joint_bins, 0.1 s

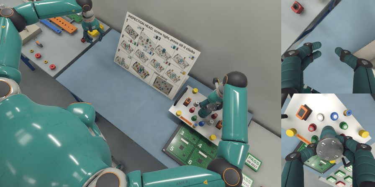R joints 77 66 -56 77 88 -97 73, 530 -361 146, -1 0 -100, 69 -73 0, 26, tips 0 -21 145, 12 23 147, -12 22 147. L joints 84 69 -76 80 -84 83 -17, 527 353 103, 1 0 -100, 70 -71 1, 30, tips 0 24 145, 12 -23 146, -12 -23 146. Torso joints 485. Base. Camera 99 -273 897, 36 24 -90, 60 -80 2

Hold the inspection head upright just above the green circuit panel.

127 131 129 130 127 129 124 23 128 128 128 128 128 128 128 128 128 128 128 128 128 128 128 128 60 128 128 128 128 128 128 128 128 128 128 128 128 128
